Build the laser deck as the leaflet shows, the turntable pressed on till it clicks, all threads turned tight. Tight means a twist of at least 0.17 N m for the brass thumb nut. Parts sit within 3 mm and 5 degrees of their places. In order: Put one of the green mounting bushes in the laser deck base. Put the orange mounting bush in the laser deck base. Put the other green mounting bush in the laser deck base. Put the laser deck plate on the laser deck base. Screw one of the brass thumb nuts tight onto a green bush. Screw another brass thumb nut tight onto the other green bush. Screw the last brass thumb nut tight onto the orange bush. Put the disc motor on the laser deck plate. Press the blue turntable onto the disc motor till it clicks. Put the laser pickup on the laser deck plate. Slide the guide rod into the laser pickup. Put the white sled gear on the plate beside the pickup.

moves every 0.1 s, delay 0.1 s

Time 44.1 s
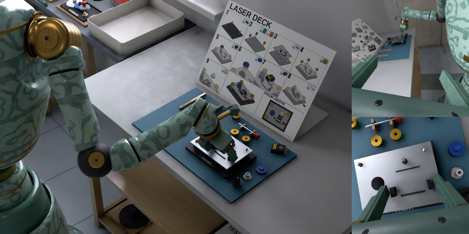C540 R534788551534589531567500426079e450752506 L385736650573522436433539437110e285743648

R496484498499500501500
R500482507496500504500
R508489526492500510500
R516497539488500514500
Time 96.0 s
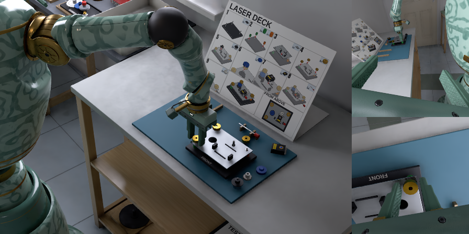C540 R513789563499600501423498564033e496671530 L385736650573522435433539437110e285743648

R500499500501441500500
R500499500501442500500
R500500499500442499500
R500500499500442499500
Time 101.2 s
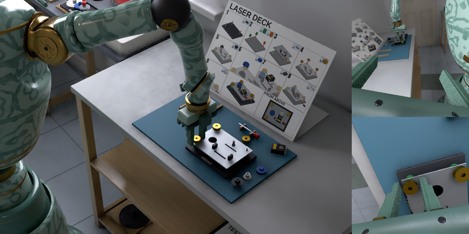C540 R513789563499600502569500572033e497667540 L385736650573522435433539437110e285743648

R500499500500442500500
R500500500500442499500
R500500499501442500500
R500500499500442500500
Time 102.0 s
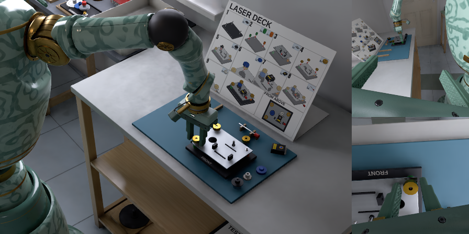C540 R513789564499600501414498552033e496672529 L385736650573522435433539437110e285743648

R500499500501441499500
R500500500500441499500
R500500499500441500500
R500500499500441500500
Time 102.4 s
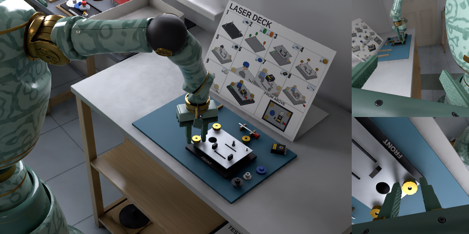C540 R513789563499600501411499455033e495674526 L385736650573522435433539437110e285743648

R499500500500441500500
R499500500501442500500
R500499500501442500500
R500499499501441499500
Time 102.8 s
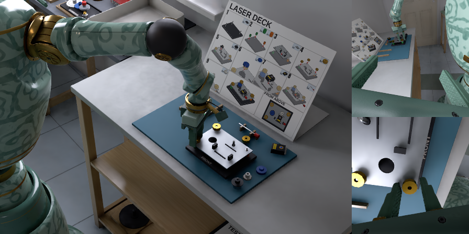C540 R513789564498600501468501405033e495675524 L385736650573522435433539437110e285743648

R500500500501441499500
R500500500500442500500
R500500500500446500500
R500500499501466500500
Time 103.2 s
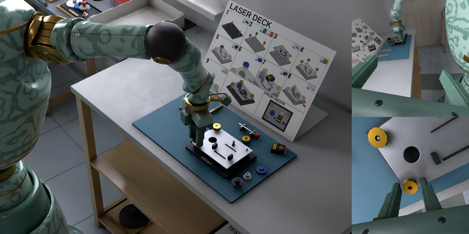C540 R513789564499600501554502416033e494677523 L385736650573522435433539437110e285743648

R499499499500488500500
R500499500
hold
R500500500500505500467
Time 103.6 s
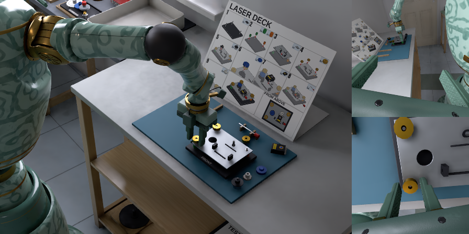C540 R513789563499600501577502436033e494677522 L385736650573522435433539437110e285743648

R500499500500525500500e499500497
R500499500500547500500
R500499500500557500500
R500499499500559500500
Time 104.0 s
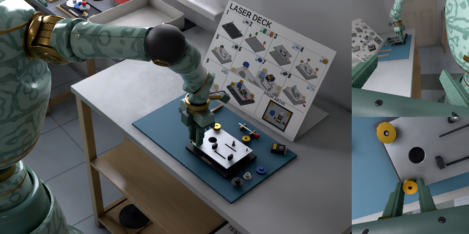C540 R513789564499600501548502412023e494677522 L385736650573522436433539437110e285743648

R500499499499559500500
R500499499499558500500
R500499499499558500500
R500499499499559501500
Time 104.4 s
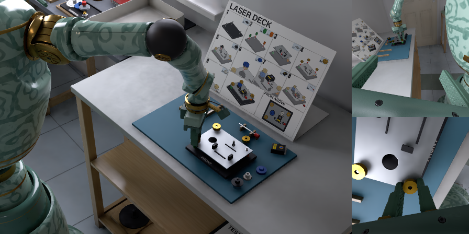C540 R513789564499600502462501407023e495675525 L385736650573522436433539437110e285743648

R500499498499559501500e501498504
R500499498499559501500
R500499498499558501500
R499499498499559500500
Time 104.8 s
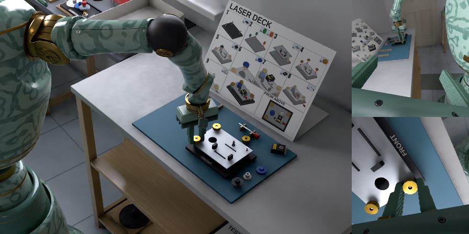C540 R513789564499600502404499471023e495674527 L385736650573522436433539437110e285743648

R499499498499559500500
R499499498499559501500
R499499498499559501500e501497505
R499499498499558501500
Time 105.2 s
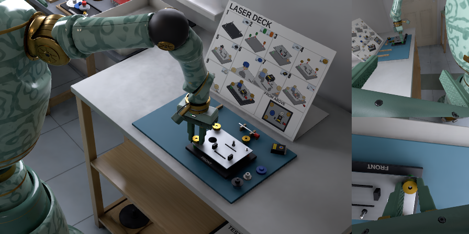C540 R514789564499600502418498557023e496672530 L385736650573522435433539437110e285743648

R498499499500558501500
R498499499500559500500
R498499499500559501500
R498499500500558501500
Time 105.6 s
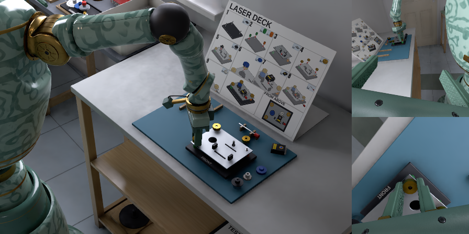C540 R514789564499600502494498600023e497670534 L385736650573522435433539437110e285743648

R498499500499559501500
R498499501499559501500
R499499501500559501500
R499499501500559500500
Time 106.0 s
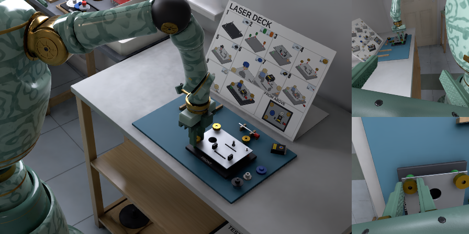C540 R514790563499600501574500568023e497667541 L385736650573522435433539437110e285743648

R499498502500558500500
R499498502500558501500
R499498502500559501500
R500498502500550500510
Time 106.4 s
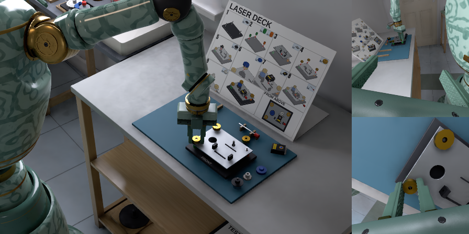C540 R513790563499600501596502473023e497665551 L385736650573522435433539437110e285743648

R500498502500509500500
R499499501500466500500
R500500499501447500500
R500500498501444500500
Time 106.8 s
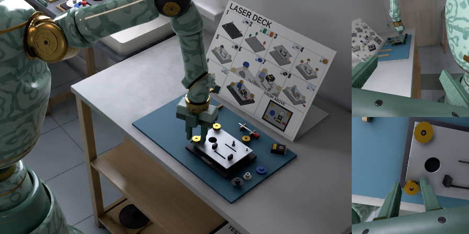C540 R513789564499600501595501468033e497664551 L384736650573522436433539437110e284743648

R500500499500443499500
R500500499500443499500
R499500499500443500500
R500500499500443500500
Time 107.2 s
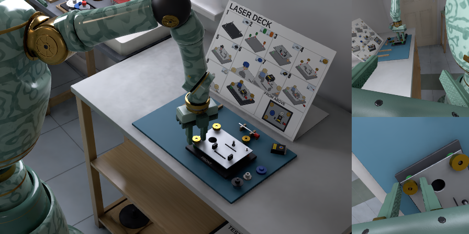C540 R513789564499600501586500551033e497666542 L385736650573522435433539437110e285743648

R500500499500444500500
R500499500500444500500
R499500500500443500500
R499500499500444500500
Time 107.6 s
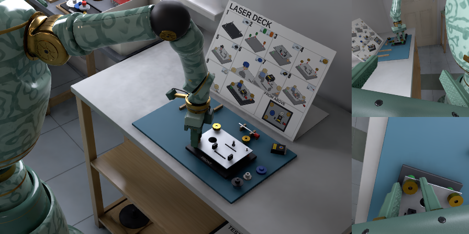C540 R513789564499600501516499599033e497669535 L385736650573522435433539437110e285743648

R500499499501444500500
R500499500501443500500
R500500500500443499500
R499500499500443499500
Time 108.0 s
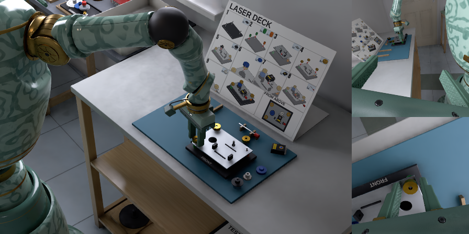C540 R513789564498600502436498576033e496672530 L385736650573522435433539437110e285743648

R499500499500443500500
R500500499500447500500
R501499499500467500500
R500499500500489500500
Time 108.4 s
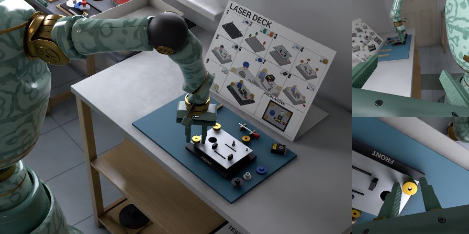C540 R513789563499600501400499502033e496673528 L385736650573522435433539437110e285743648

hold
R500500500500500500500
hold
hold
R499499500500525500467
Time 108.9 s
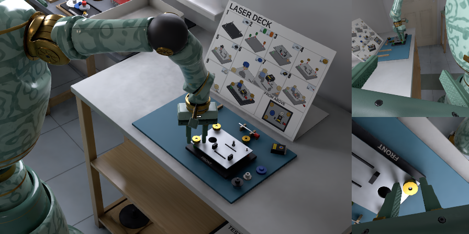C540 R513789563499600501400499492033e496673527 L385736650573522435433539437110e285743648

R499499500500548500500
R499500500500549500500
R500500500500541500500
R500500499500538500500e500499502
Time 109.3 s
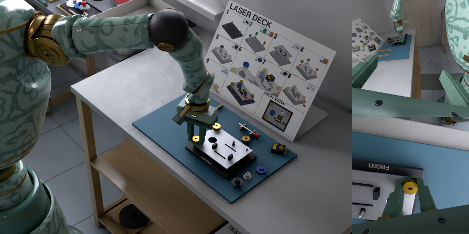C540 R513789564499600501413498550024e496672529 L385736650573522435433539437110e285743648

R500499500500535500500
R500499500500526500500
R500500500500493500500
hold
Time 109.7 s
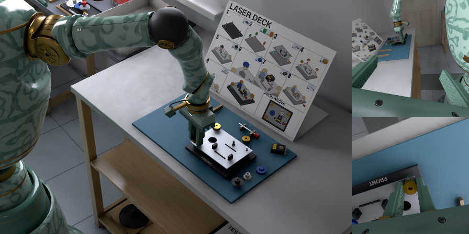C540 R513789564499600501439498580022e496671531 L385736650573522436433539437110e285743648

hold
hold
hold
R500500499500505500500
R500500499500510500500
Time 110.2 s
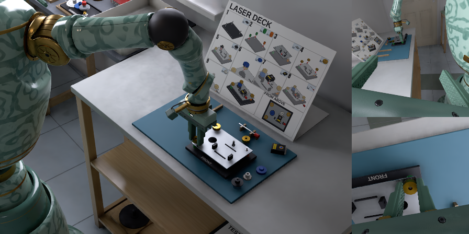C540 R513789564499600501430498572022e496672530 L385736650573522436433539437110e285743648

R500500500500509500500
hold
hold
L500500500
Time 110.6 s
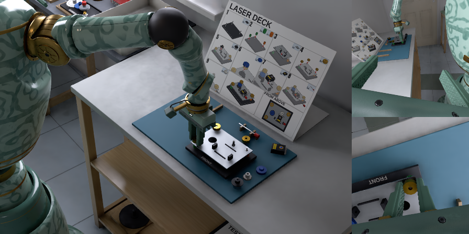C540 R513789564499600501437498578022e496672531 L385736650573522435433539437110e285743648

R500500499500501500511
hold
hold
hold
R500497500
